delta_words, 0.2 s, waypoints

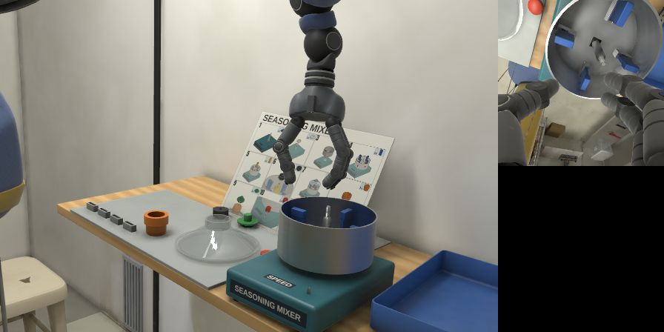R 135 284 1045, -5 96 -27, 92 -5 -38, 58, tips 0 -41 177, 15 40 179, -15 39 178. Base. Camera 523, 1 25 97, 100 -5 0

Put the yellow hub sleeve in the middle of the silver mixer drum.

R right 2 up 3 away 33 tipaway 2 cw 15 tipright 4 open 1t500500500i500500500m500501500 B500500500
